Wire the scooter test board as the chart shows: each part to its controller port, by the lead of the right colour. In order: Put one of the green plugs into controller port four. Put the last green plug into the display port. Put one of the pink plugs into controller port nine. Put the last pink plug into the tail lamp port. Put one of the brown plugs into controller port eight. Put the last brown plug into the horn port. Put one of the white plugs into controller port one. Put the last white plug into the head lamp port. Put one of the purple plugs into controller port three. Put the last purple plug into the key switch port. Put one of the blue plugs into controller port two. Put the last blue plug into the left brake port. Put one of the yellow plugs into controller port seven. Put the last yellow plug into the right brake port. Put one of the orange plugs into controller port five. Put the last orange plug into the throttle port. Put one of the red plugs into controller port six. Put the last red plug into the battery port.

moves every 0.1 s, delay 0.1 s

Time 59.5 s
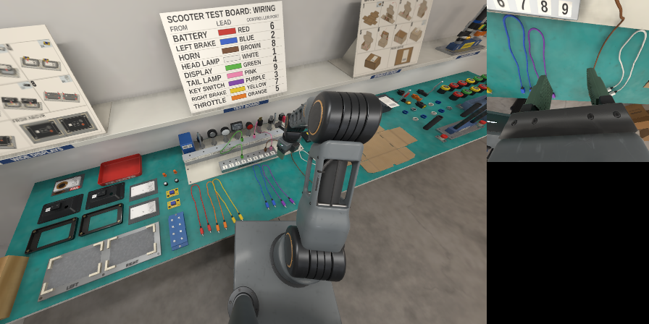C555 R552657373504600496581500559060e544550313 E500555

R536504471479495483500
R536504471479494483500
R536504471479494483500
R535503472480495482500
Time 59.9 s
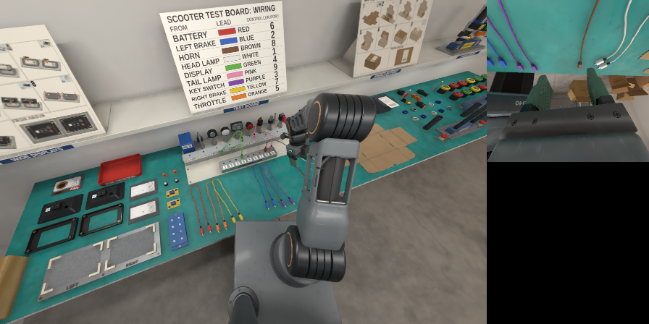C555 R567658361528591468575499566060e546553317 E500555

R531503474482495483500
R527502478485496485500
R520502484489497490500
R512501489492498493500
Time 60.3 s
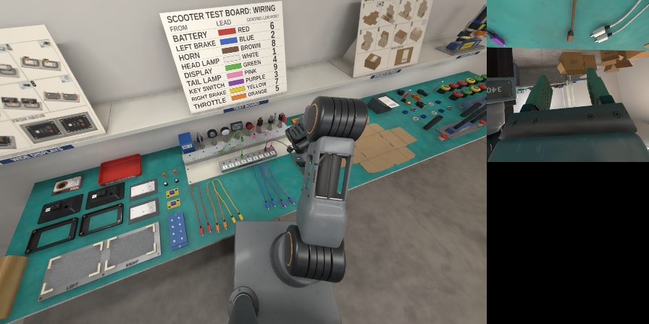C555 R580659351550571451571499571060e548558322 E500555

R506501494
hold
hold
hold
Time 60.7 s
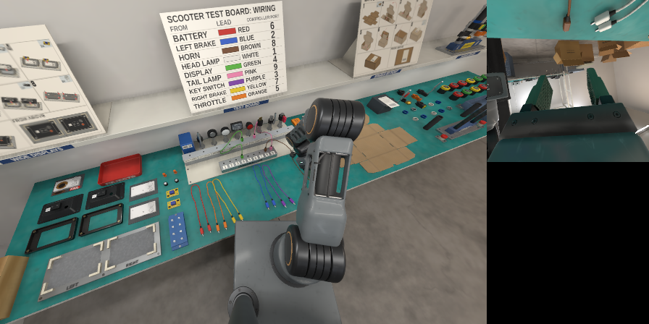C555 R584659348555564447569500572060e549560323 E500555

R503502498499501500480
R507505496499504499500
R510510495498507498500
R510516494498509498500
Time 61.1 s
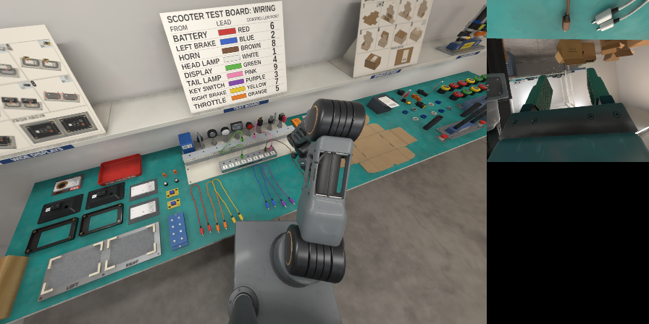C555 R586660347554563444572500569059e550561324 E500555

R509522494498511498500
R508526495497512498500
R505525497497511498500
R502522498498509498500
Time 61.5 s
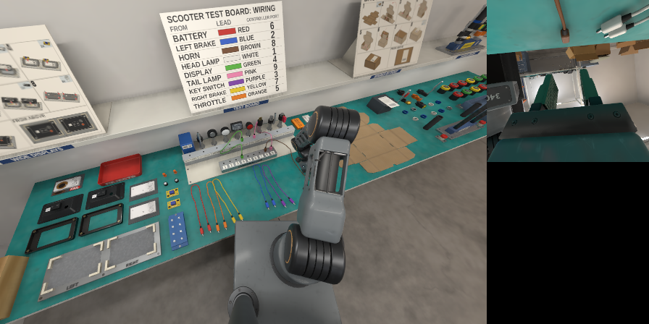C555 R589670345546559434582500557040e554570329 E500555

R500515498499506499500
R500510499499504500500
hold
hold
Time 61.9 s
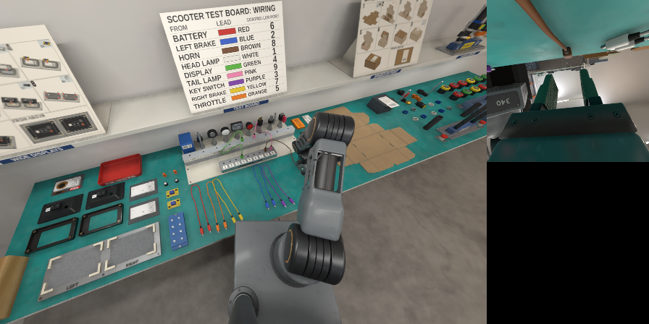C555 R589675344541557429587500550040e557577333 E500555

hold
R502507500500499499485
R505513500
R504516500500499500500
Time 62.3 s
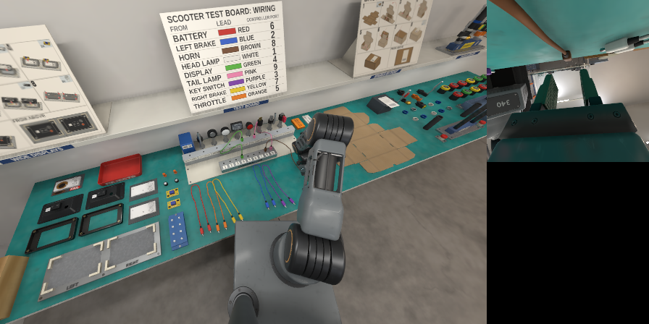C555 R590677344541557429586500550040e557578333 E500555

R502515500
R500513500
R500510500
R500505501
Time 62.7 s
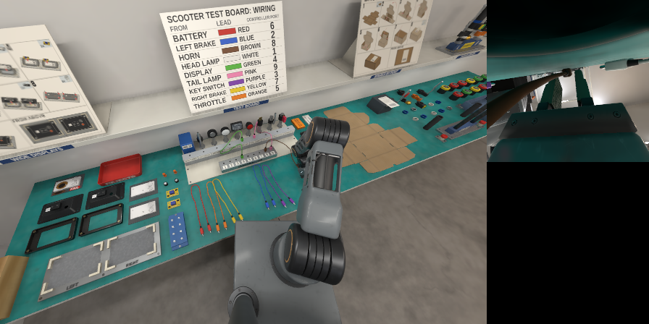C555 R591683344542557429586500551025e558583335 E500555

R500502500
hold
R500501500500500500475
hold
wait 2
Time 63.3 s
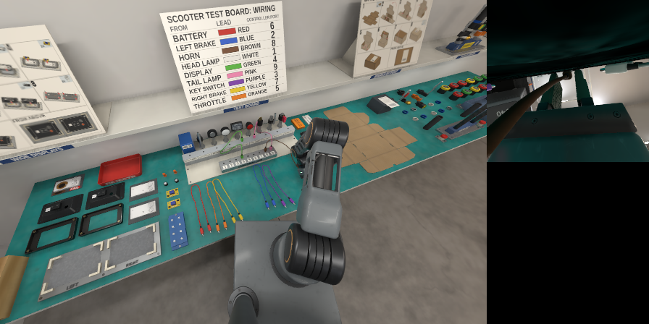C555 R591684344542557429586500551025e558584335 E500555

hold
hold
hold
hold
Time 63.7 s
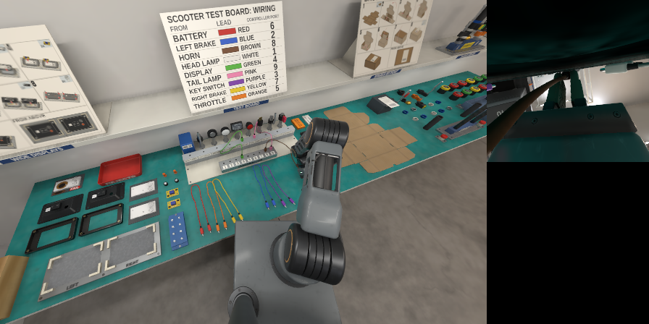C555 R591684344542557429586500551012e558584335 E500555

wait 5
R500497500502500500500
R500492500503500501500
R498482501505501503500
R494475502508502505500
R485467506511503506500
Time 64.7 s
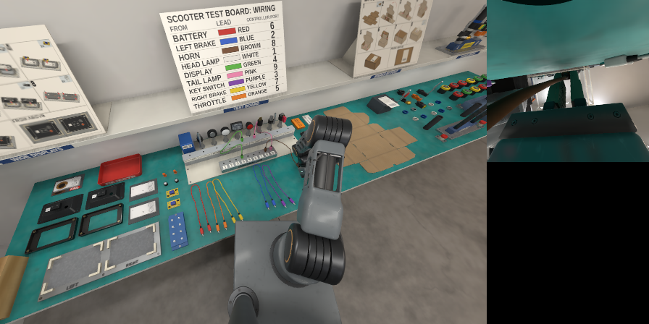C555 R590680344540561432586500551012e558579333 E500555

R474463509513504508500
R460461513516504509500
R450462516517504509500
R444461518518504509500
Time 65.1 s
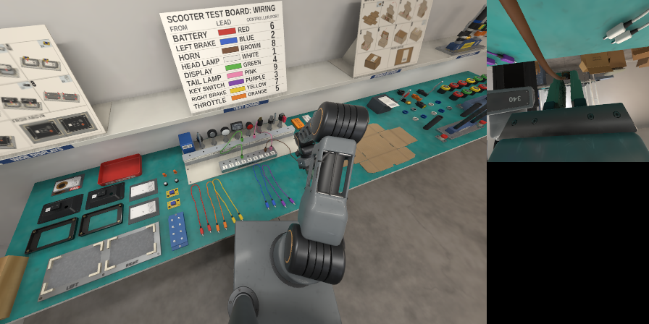C555 R580666348530576443589499546012e553562324 E500555

R441462519518505510500
R440464519519505510500
R438469520519505510500
R436478522520504509500
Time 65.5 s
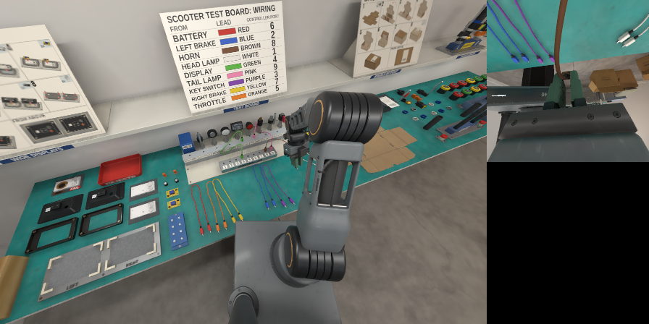C555 R556650356517592464591499541012e543548311 E500555

R433488523520504509500
R431497523520504509500
R429502524520505509500
R429505524520505508500
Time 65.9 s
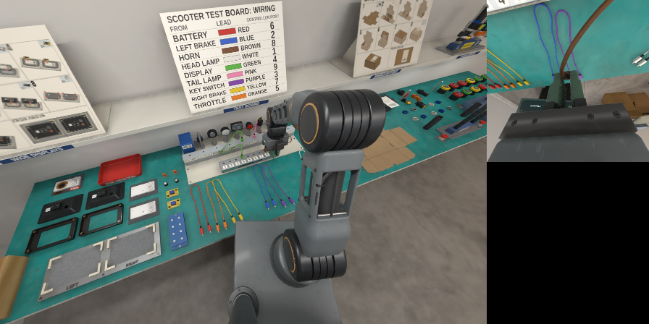C555 R529644365505599491594499535012e535543303 E500555

R429505524520504507500
R429505524520504507500
R428505524521504507500
R429505524521504507500
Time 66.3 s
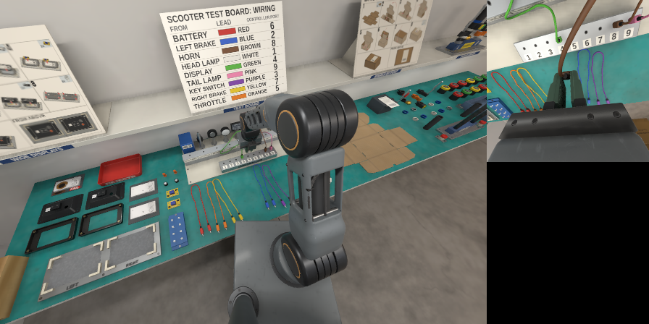C555 R501646375496598519596499528012e525544303 E500555

R432506523520504506500
R441509522517504505500
R451514521515503504500
R466520520511502503500
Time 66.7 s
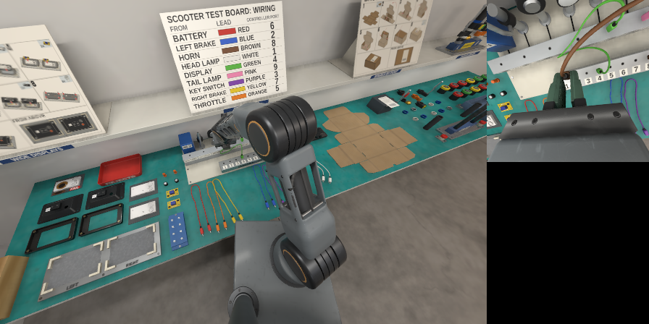C555 R474648385491589545598499522012e513550307 E500555

R479525519507501502500
R489526517504500502500
R494524514502500501500
R496518510
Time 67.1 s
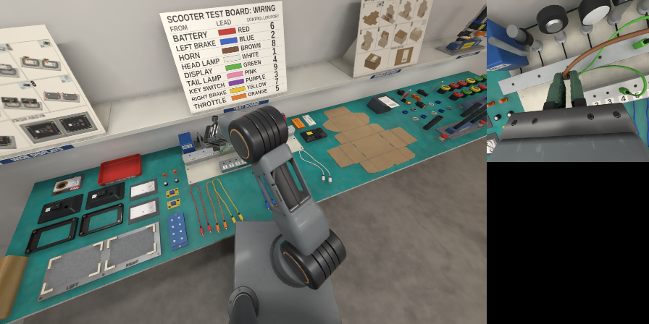C555 R464658392489583555598500520012e505560313 E500555

R498511507501500500500
R499505503501500500500
hold
hold
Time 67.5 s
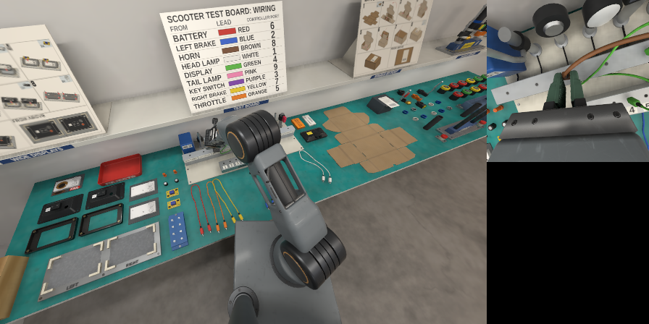C555 R462663395489582556598500520012e504565316 E500555

hold
hold
R501505499
R501509498
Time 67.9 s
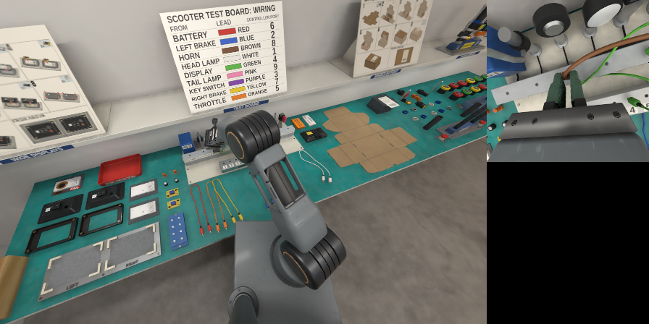C555 R462663395489582556598500520012e503565316 E500555

R501511499
R500509500
R500510500
R500513500
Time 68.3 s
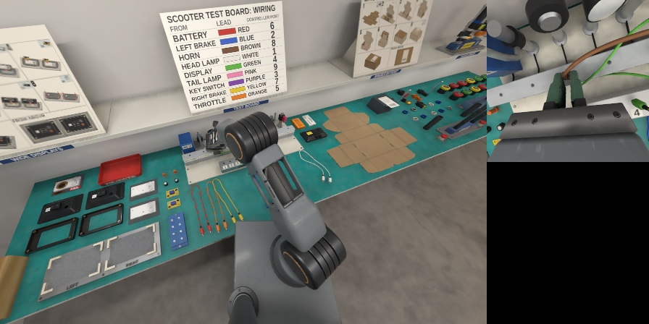C555 R463667395489582556598500520012e503567317 E500555

R500515500
R500517500
R500514500
hold
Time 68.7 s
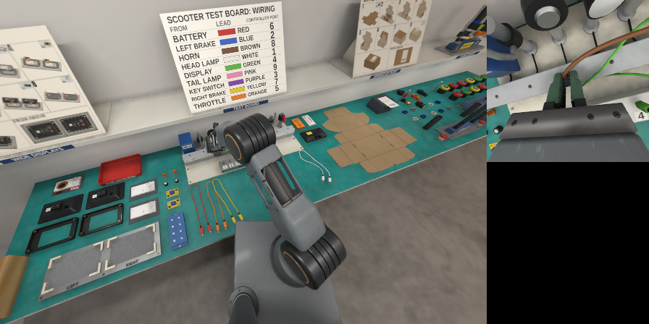C555 R462669396488581558598500520012e501568319 E500555

R501507500
R501501500
R501500499
hold
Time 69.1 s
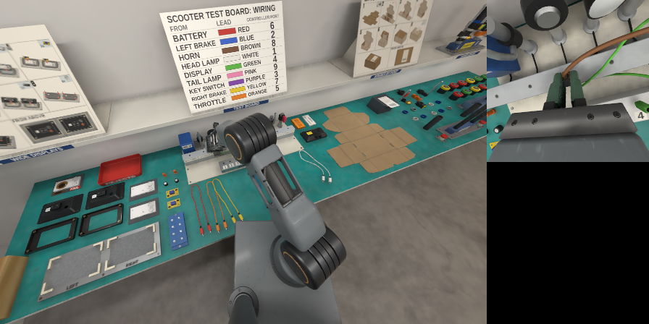C555 R463669395488582556598500520012e502568318 E500555

hold
R500500499500500500510
hold
hold
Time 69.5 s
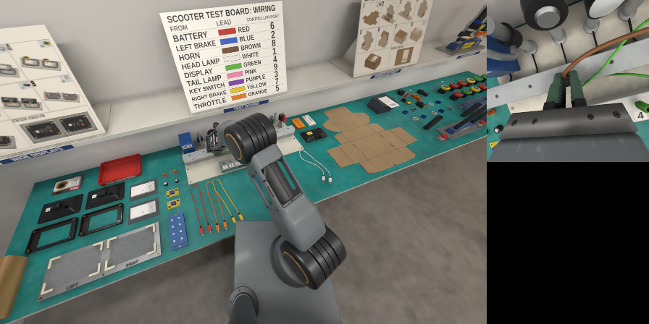C555 R463669395488582557598500520012e502568318 E500555

hold
hold
hold
R501498500
R501495498499500499500
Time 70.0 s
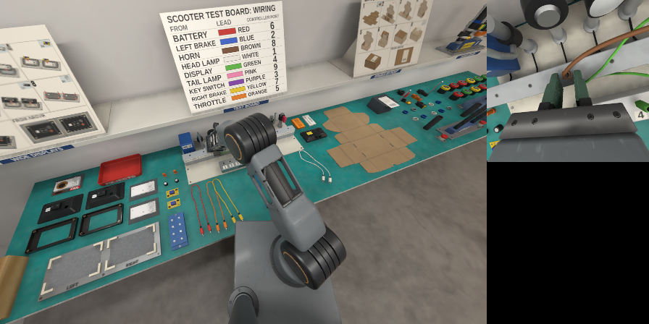C555 R463669395488582556598500520022e502568318 E500555

R502489494498500499503
R503482489497501499500
R511477485494502499500
R521474480491503499500
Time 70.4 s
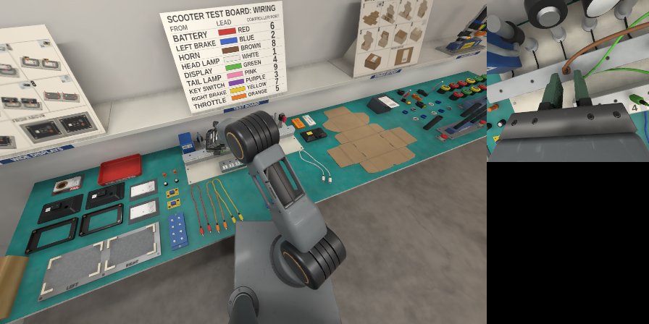C555 R463665392490583554598499520022e504564315 E500555

R534474476487503498517
R546477472484504497500
R556483473481505497500
R564491475480506497500
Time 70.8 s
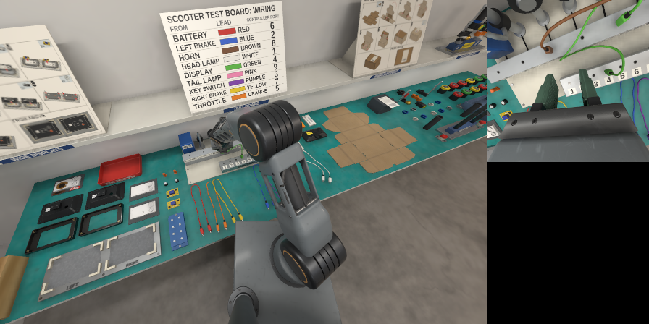C555 R476654383494591541599500515040e512552309 E500555

R568498479479506498500
R570504483479506498500
R571508486479506498500
R572510487479506498500
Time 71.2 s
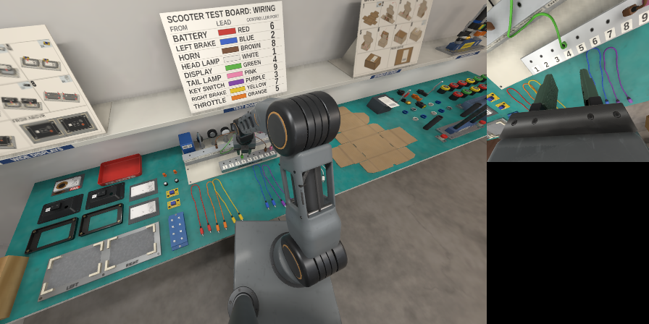C555 R503652374499599514600500507040e525547307 E500555

R573510487479506499500
R573509488479506499500
R572509487479506499500
R572509487479506500500
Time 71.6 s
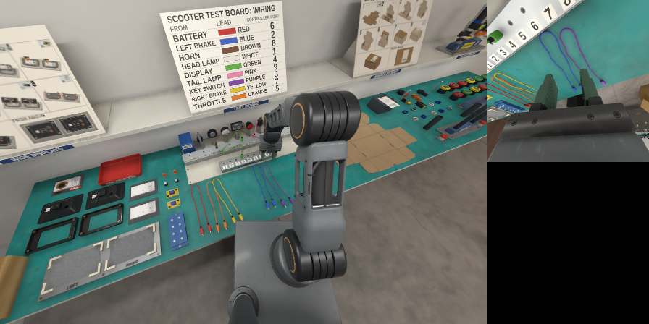C555 R532656368499599484600501499040e536550313 E500555

R572509487479506500500
R572508487479505500500
R571508487480505501500
R570509488480506501500
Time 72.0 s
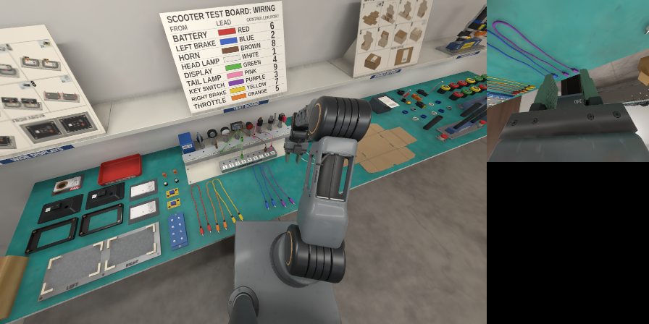C555 R561659363495590457600501491040e551559322 E500555

R565511488481506501500
R557515489482505502500
R548519491484504502500
R539523492485504501500
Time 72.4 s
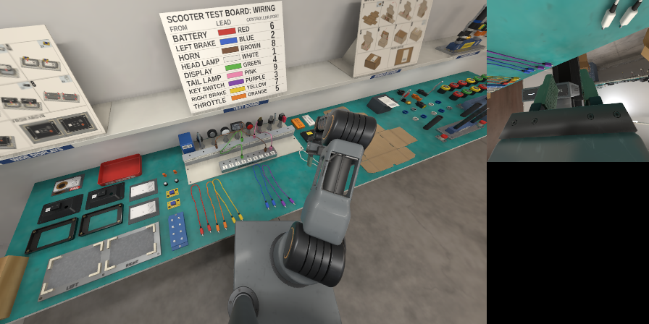C555 R587663358488575435598501483040e567575328 E500555

R531525494487503501500
R525524495489502501500
R519519496492502501500
R513513496495502501500
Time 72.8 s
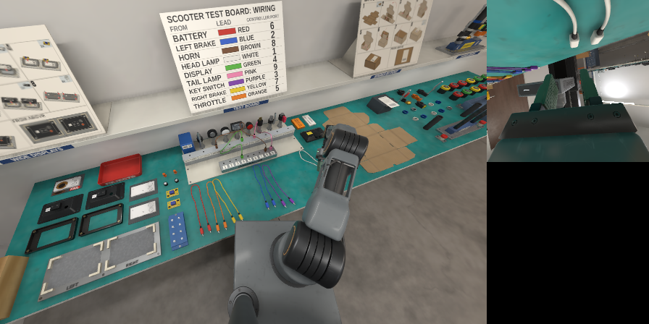C555 R600672356482562423598500478040e576595332 E500555

R507507497497501500500
R503503499
hold
hold
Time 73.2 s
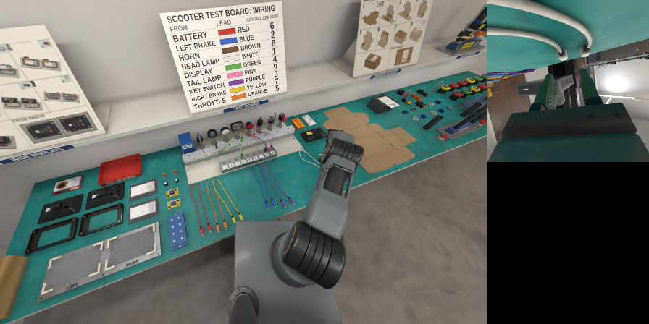C555 R604676355480557420597500476040e578603332 E500555

hold
R499501501500501500485
R499503502500503500500
R499507503500504500500
R499510503500504501500
